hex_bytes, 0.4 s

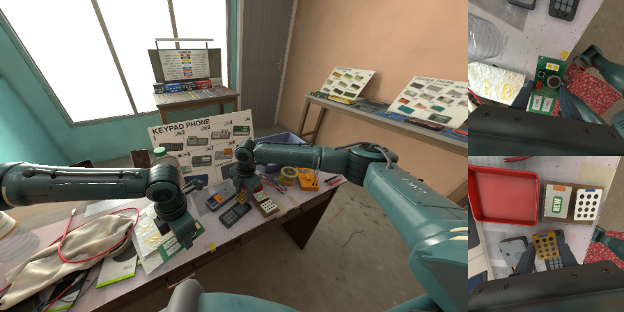R 37 484 403, -1 100 -1, 71 0 -70, 41. L -142 439 223, 0 100 -1, 68 -1 -74, 49. Base. Head -14 36. Camera 531, 0 59 81, 100 0 0

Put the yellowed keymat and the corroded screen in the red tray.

BA464C77480980B657AAF800800800800800800993800800800800800
